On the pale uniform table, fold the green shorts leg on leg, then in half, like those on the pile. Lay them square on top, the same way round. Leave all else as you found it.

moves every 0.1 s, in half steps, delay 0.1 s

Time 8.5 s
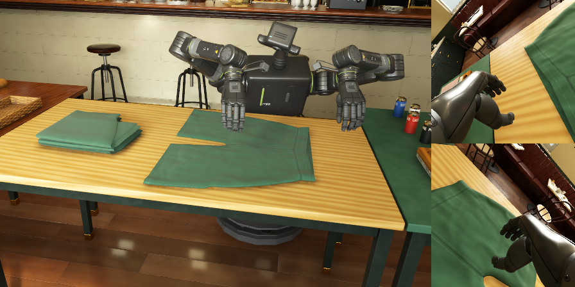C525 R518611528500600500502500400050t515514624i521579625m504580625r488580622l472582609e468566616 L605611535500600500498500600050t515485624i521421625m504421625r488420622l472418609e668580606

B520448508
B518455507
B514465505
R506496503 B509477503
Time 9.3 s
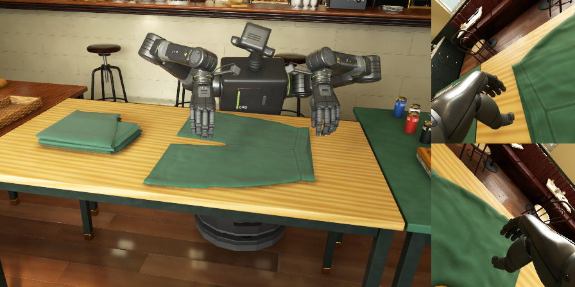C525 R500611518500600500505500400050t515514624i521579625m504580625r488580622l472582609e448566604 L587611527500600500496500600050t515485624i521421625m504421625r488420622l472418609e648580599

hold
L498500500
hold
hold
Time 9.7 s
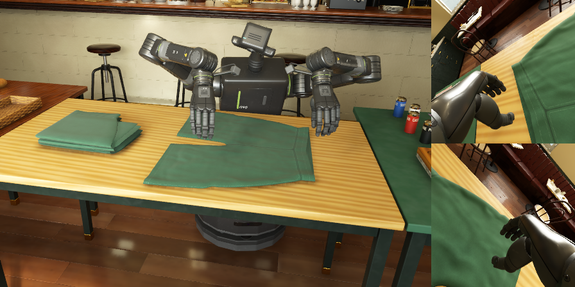C525 R499612517500600500504500400050t515514624i521579625m504580625r488580622l472582609e448566604 L586612526500600500496500600050t515485624i521421625m504421625r488420622l472418609e647580598

hold
R500498502 L500498502 B506500500
B516500500
B525500500
B525500501
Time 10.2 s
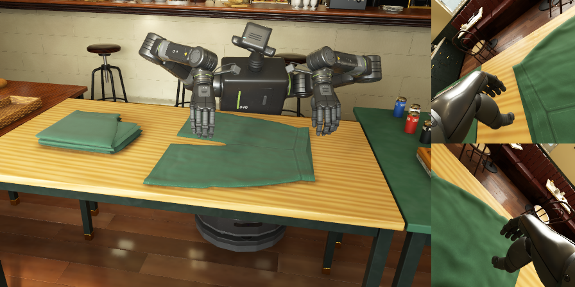C525 R499611514500600500504500400050t515514624i521579625m504580625r488580622l472582609e448566598 L586611523500600500496500600050t515485624i521421625m504421625r488420622l472418609e647580593

B516500501
hold
hold
hold
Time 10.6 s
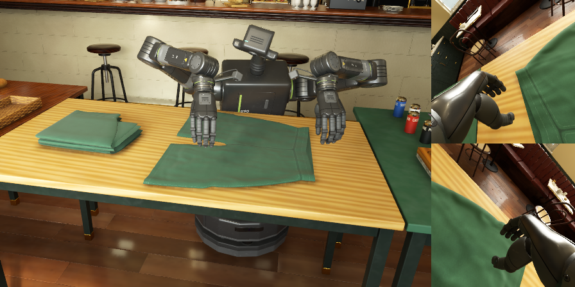C525 R500612507500600501505501400050t515514624i521579625m504580625r488580622l472582609e448566595 L587611516500600500496500600050t515485624i521421625m504421625r488420622l472418609e648579589

hold
hold
hold
hold
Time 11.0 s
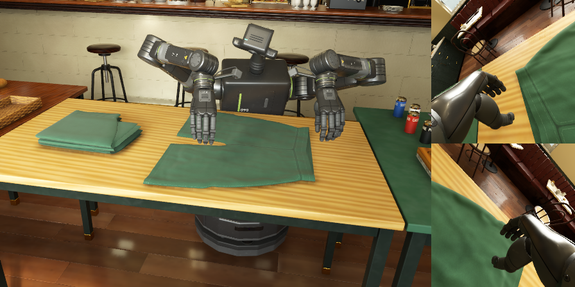C525 R500612507500600501504501400050t515514624i521579625m504580625r488580622l472582609e449566594 L587612516500600500496500600050t515485624i521421625m504421625r488420622l472418609e648580589

hold
hold
hold
R483498494500502500500t500501500r500498500l500498500e495514491 L493500491500502500500t500499500i500501500r500502500l500502500
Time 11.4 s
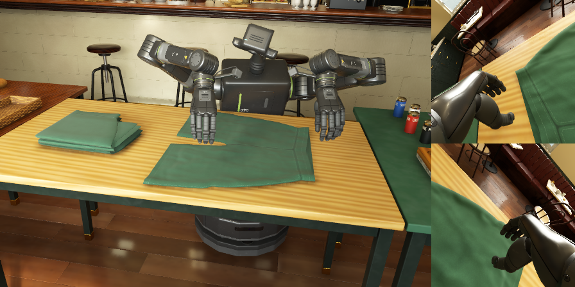C525 R500611508500600500505500400050t515514624i521579625m504580625r488580622l472582609e448566594 L587611517500600500496500600050t515485624i521421625m504421625r488420622l472418609e648580589

R466498487500506500500t500506500i500497500m500499500e486526490 L483498480500506500500t500494500i500503500m500501500
R453502478500508500500t500502500i500498500m500498500e486526490 L476500471500510500500t500498500i500502500m500502500r500502500
R446504475500510500500t500504500i500498500m500499500l500499500 L473504467500510500500t500497500i500502500m500501500
R444504471498512500500t500499500m500499500 L475506465498510500500t500502500i500500499m500501500
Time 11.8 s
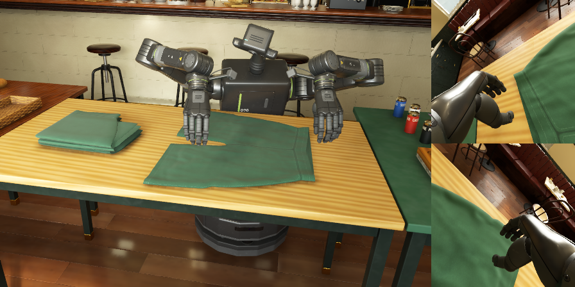C525 R492612504500600501500501400045t515517624i521577625m504578625r488578622l472580609e446570593 L583612512500600501501499600045t515482624i521423625m504422625r488422622l472420609e643580585

R441508470498512500500 L475512463498512500500i500500499
R443512466500512500500 L476514459500512500500i500499500
R442516462500512500500 L476516457500512500500
R444518461500512500500 L478518459498514500500
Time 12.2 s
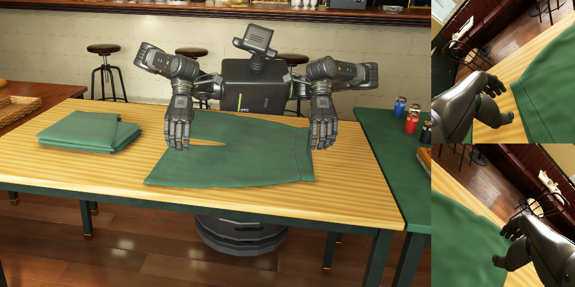C525 R480615497500600500491501400045t515517624i521577625m504578625r488578622l472580609e445573591 L578615503500600501509499600046t515484624i521422625m504422625r488422622l472420609e636584580

R446518461498514500500 L482520460498514500500
R454518460498510502500 L485518464498510500500
R456520460498508502500 L487520465
R461524463 L491522467498502500500
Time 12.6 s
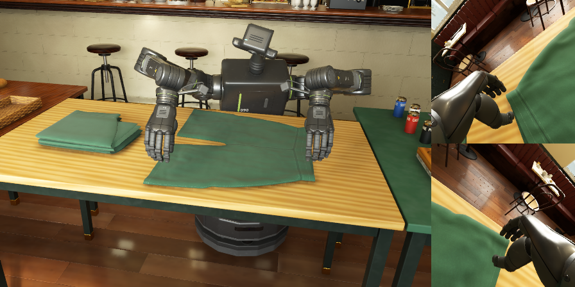C525 R468619488500600500483500401045t515517624i521577625m504578625r488578622l472580609e447577587 L573620494500600500518500598047t515484624i521422625m504422625r488422622l472420609e629588576

R469526466500502500500 L494526471
R476524469 L494522475e472514488
R483520476 L497520480e474510487
R490510487
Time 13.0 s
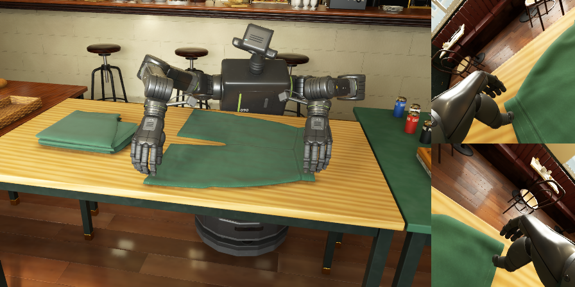C525 R461625480500600501482501402045t515517624i521577625m504578625r488578622l472580609e450583582 L572625488500600500518500598047t515484624i521422625m504422625r488422622l472420609e624590573

L502502500500500500500
hold
hold
hold
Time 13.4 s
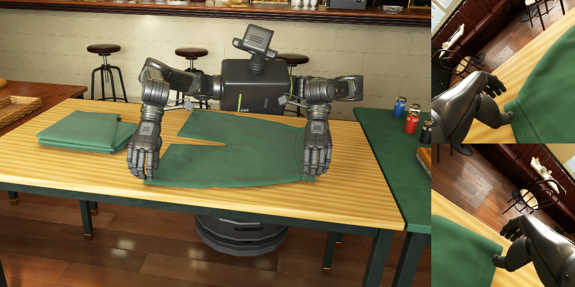C525 R461626479500600500482500402045t515517624i521577625m504578625r488578622l472580609e450583581 L572626487500600500518500598047t515484624i521422625m504422625r488422622l472420609e624591573

hold
R502504502 L501504504
R502508502 L501510504
R503514504 L501516504
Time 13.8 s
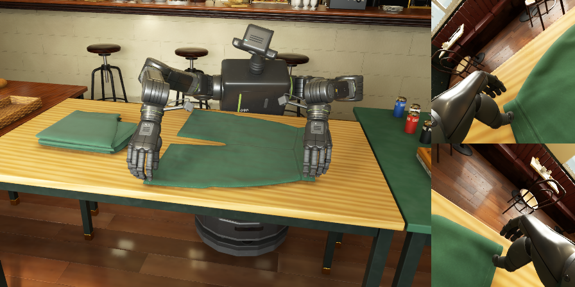C525 R461627479500600500482500402045t515517624i521577625m504578625r488578622l472580609e450584581 L571627487500600500518500598047t515484624i521422625m504422625r488422622l472420609e624591573

R505518503 L501518504
R505520503 L501518504
R504518501 L501518504500500502500
R502514502 L501516504
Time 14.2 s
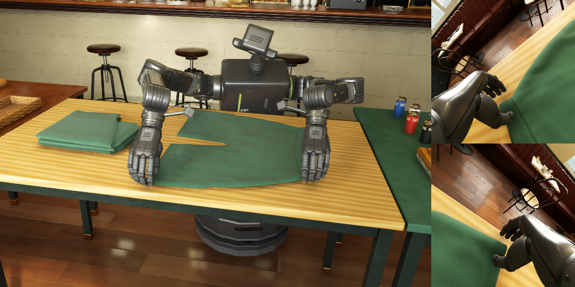C525 R461632479500600500482500402045t515517624i521577625m504578625r488578622l472580609e450585581 L571631487500600500518500598047t515484624i521422625m504422625r488422622l472420609e625593573

R503510504 L501512504
R503504504 L501506504
hold
Rt500499500
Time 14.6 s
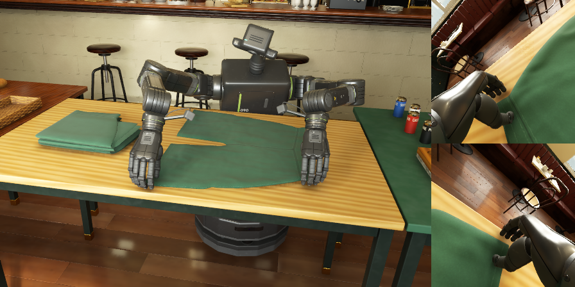C525 R461633479500600500481500402045t515517624i521577625m504578625r488578622l472580609e449585581 L571633487500600500518500598046t515483624i521422625m504422625r488422622l472420609e626594573

hold
Rt500502500i500498500m500498500r500497500l500497500 Lt500498500i500502500m500502500r500503500l500503500
R503502506t500504500i500495500m500495500r500495500l500495500 L503502504t500496500i500505500m500505500r500505500l500505500
R503502508r500495500l500495500 L503502506r500505500l500505500
R503502508t500504500i500495500m500495500r500495500l500495500 L503502508t500496500i500505500m500505500r500505500l500505500
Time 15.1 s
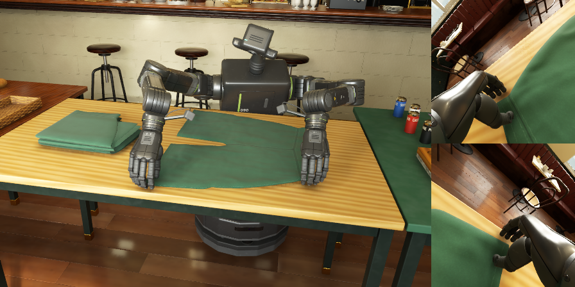C525 R461633479500600500481501402040t515519624i521574625m504574625r488574622l472576609e449585581 L571633488500600500518500598041t515482624i521425625m504426625r488426622l472424609e626594573

R503502506t500503500i500495500m500495500r500495500l500495500 L503502508t500496500i500504500m500505500r500505500l500505500
R501502508t501503500m500495500r500495500l500495500 L503502508i500504500m500505500r500505500l500505500
R501502508i500495500m500495500r500495500l500495500 L503502508t501497500i500504500m500505500r500505500l500505500
R501502508t501503500i500495500m500495500r500495500l500495500 L503502508t501497500i500504500m500505500r500505500l500505500
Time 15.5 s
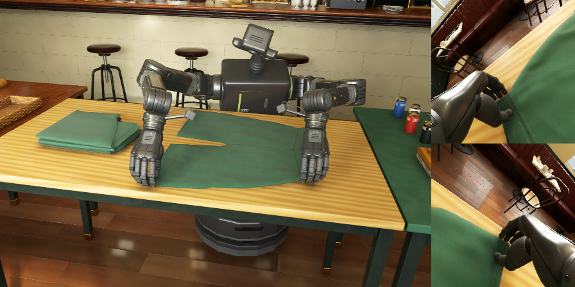C525 R462633480500600500482500402030t514523624i521568625m504568625r488568622l472570609e448585582 L571633489500600500518500598031t514477624i521431625m504432625r488432622l472430609e627594573

R501502508i500495500m500495500r500495500l500495500 L503502508t501497501i500505500m500505500r500505500l500505500
R503502510t500502501i500495500m500495500r500495500l500495500 L503502508i500505500m500505500r500505500l500505500
R503502510t500502501i500495500m500495500r500495500l500495500 L503502510t500497501i500505500m500505500r500505500l500505500
R503502508t500502501i500495500m500495500r500494500l500495500 L503502510t500496500i500505500m500505500r500505500l500505500
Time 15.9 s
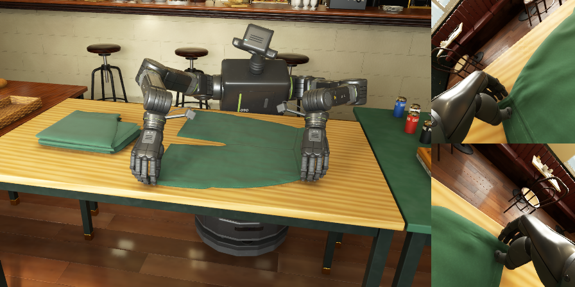C525 R462633482500600500482500402019t514528624i521562625m504562625r488562622l472564609e447584583 L571633490500600500518500598021t515473624i521436625m504437625r488438622l472436609e628594574

R501504508t501503501i500494500m500495500r500494500l500495500 L503502508t500496500i500505500m500505500r500505500l500506500
R501504510t501503501i500494500m500495500r500494500l501495500 L503502508t500496500i500505500m500505500r500505500l500506500
R501504510t501504501i500494500m500495500r500494500l501495500 L503502508t500496500i500505500m500506500r500506500l501506500
R503504508t500504500i500493499m500495500r500494500l500495500 L503502508t500496501i500506500m500506500r500506500l501506500
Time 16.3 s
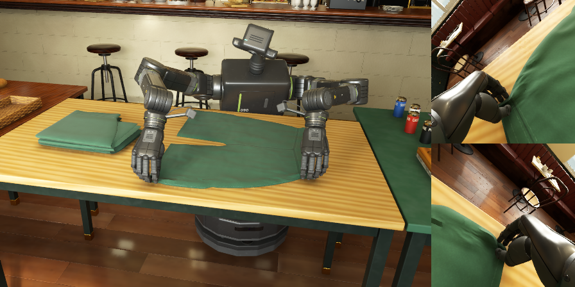C525 R462633483500600500482500402008t515533624i521556626m504556626r488555622l472557609e446584584 L572633491500600500518500598010t514467624i521442626m504443626r488444622l472443609e630594574

R503504508t500505500i500493499m500494500r500494500l500495500 L503502508t501496500i500506499m500506499r500506500l500506500
Rt500506500i500493499m500494500r500495499l500495500 Lt501495500i500507499m500507499r500506500l500505500
Ri500493498m500494499l500496500 Lt501494500i500507499m500508499
Rt501508500i500496499m500495499 Lt500498500i500507499m500505499
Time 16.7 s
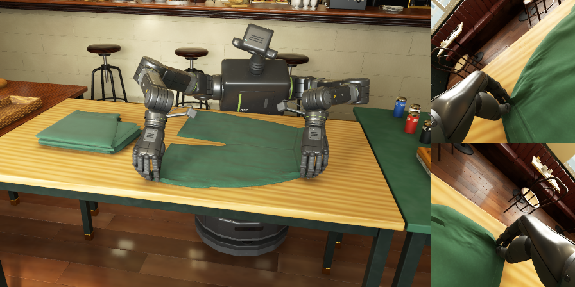C525 R462633484500600500482500402001t514536625i522552626m504551627r488548622l472551609e446583585 L572633492500600500518500598004t515465625i521446626m504447627r488452622l472450610e630594574

Rt502514495i499491497m500495497 Lt501491497m500505497
Rt503526490i498486494m501491496 Lt502478493i499512496m501509496
Rt505535483i497481491m501488493 Lt503468487i498517493m501512494
Rm501488494 Lt504465485i497519492m501513494
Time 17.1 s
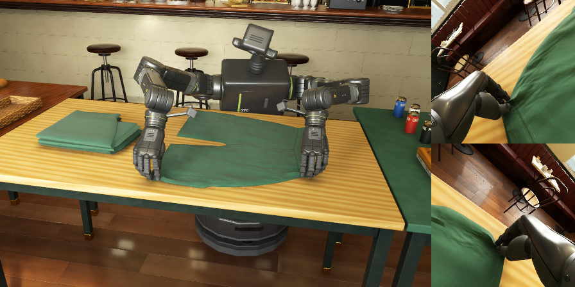C525 R462633484500600500482500402000t514538625i523548625m504551627r488547621l472549609e446583585 L572633492500600500518500598001t515465625i522448626m504448627r488453622l472451609e630594574

hold
hold
Rt506532485 Lt504465484
hold
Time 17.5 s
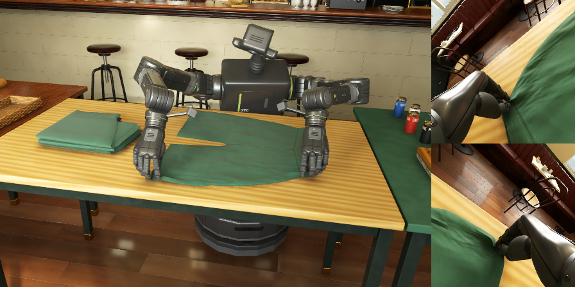C525 R463633484500600500482500402000t513540625i521546624m501551627r488547621l472549609e446583585 L572633492500600500518500598000t515464625i522449626m501450627r488453622l472451609e630594574

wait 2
R499496506 L503498504
R499486508 L503492506
R499474510m504487493 L503484508
R502464512498498502500 L503476508498500498500i497519491e496486503
R504456516496498503500 L504472512496500499500e501482506
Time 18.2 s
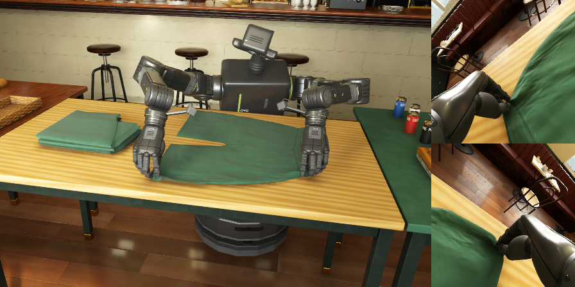C525 R462630485500600500482500402000t512543624i521546624m501552628r488547621l472549609e445581586 L572631493500600500518500598000t516464625i522449626m501451627r488453622l472451609e631592575

R504458518494500501500 L504472514496500501500
R504460518494502501500 L504476514494500501500
R504462518494500501500 L504476512494500501500
R504464518494500501500 L504478512494500503500
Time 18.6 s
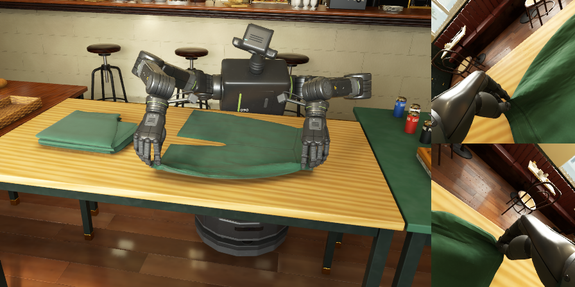C525 R463621488499600496482496402000t513543624i521546624m501552628r488547621l472549609e443577590 L572626495500600496518504598000t515463625i522447626m501450627r488453622l472451609e633589577

R502466518494500501500 L504478514494500503500
R504472518496500503500 L504480514494500501500
R504476516496500503500 L504484512494500501500
R503486510 L501492508
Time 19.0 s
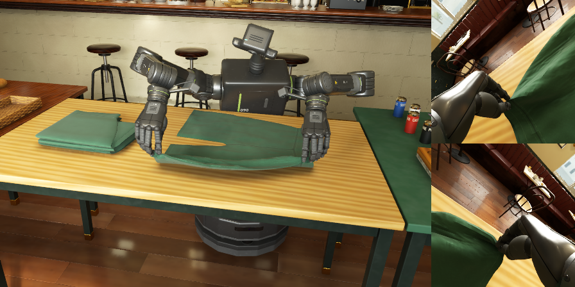C525 R463615491498600492482492402000t513543624i521546624m501552628r488547621l472549609e441575594 L573622497499600492518508598000t515463625i522447626m501450627r488453622l472451609e636588579

hold
R502498502
hold
R502496502 L502498502
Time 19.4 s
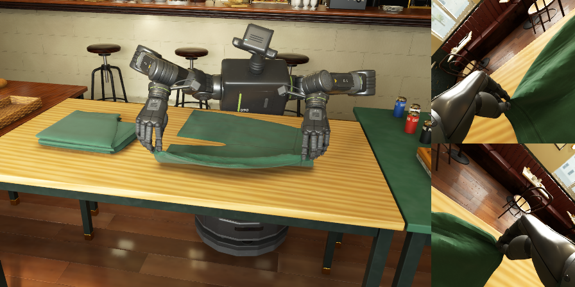C525 R463614491498600492482492402000t513543624i521546624m501552628r488547621l472549609e441575594 L573621498499600491518509598000t515463625i522447626m501450627r488453622l472451609e636588579

hold
hold
hold
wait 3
R503480508 L503488506
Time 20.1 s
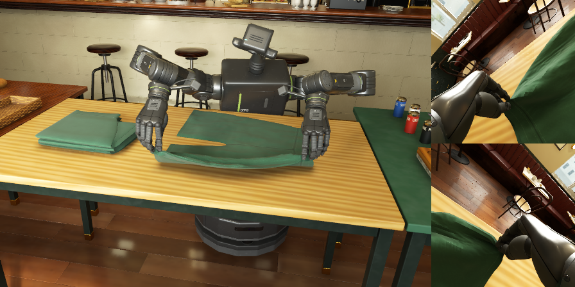C525 R464614491498600492482491402000t513543624i521546624m501552628r488547621l472549609e441575594 L573621497499600491518509598000t515463625i522447626m501450627r488453622l472451609e636588579

R504460514 L503476508
R506444517498500500500 L506466511
R505444522 L506464513498500500500
R506442527498500500500e501488508 L506464515
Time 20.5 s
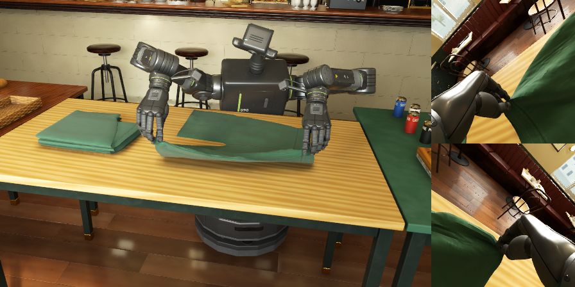C525 R464605494498600491482491402000t513543624i521546624m501552628r488547621l472549609e441571596 L573615499499600491518509598000t515463625i522447626m501450627r488453622l472451609e637585580

R506438531 L505464520
R509434537498500500500 L505462522498500500500e505482509
R510434541 L506460525e506480515
R511434551498500500500 L508462531498500500500
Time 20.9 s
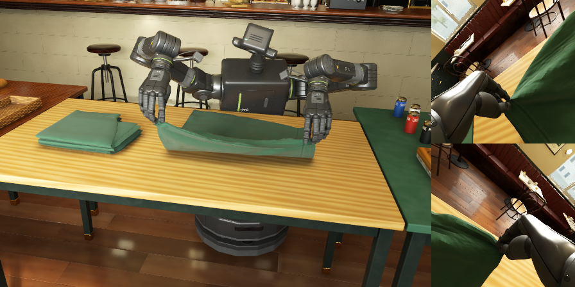C525 R466591502498599489482489402000t513543624i521546624m501552628r488547621l472549609e440567601 L574607503498599489518511598000t515463625i522447626m501450627r488453622l472451609e638581583

R510442555 L509468533
R512438561498500500500 L509462537498500502500
R514442569498500500500 L508464543498500500500
R514448571498500500500 L508470543498500500500
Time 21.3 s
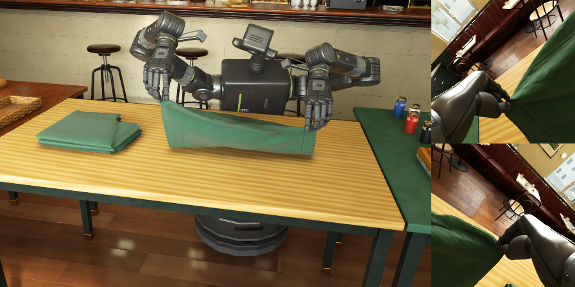C525 R468579514498599488482488402000t512543624i521546624m501552628r488547621l472549609e438563609 L575601511498599488518512598000t515463625i522447626m501450627r488453622l472451609e642578586

R514452571498500500500 L508472543498500500500
R514460571 L510478543498500500500
R514466571498500500500 L510480543498500500500e521490521
R514470571 L510482541e519488522
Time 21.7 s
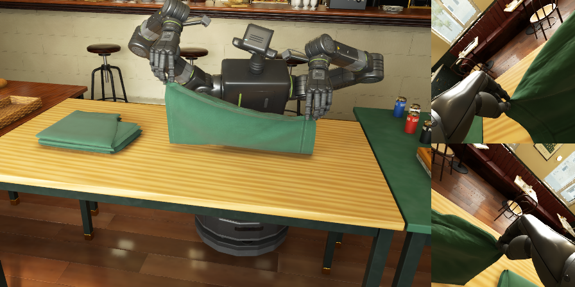C525 R471571529498599486482486403000t512544624i521546624m501552628r488547621l472549609e435561618 L577596519498599487518514597000t515463625i522447626m501450627r488453622l472451609e647576591

R514476569 L508484541498500500500
R513480563500500502500e487504522 L507488537
R512486557498500502500e488508518 L509492533498500500500
R509488551e491506519 L508494531
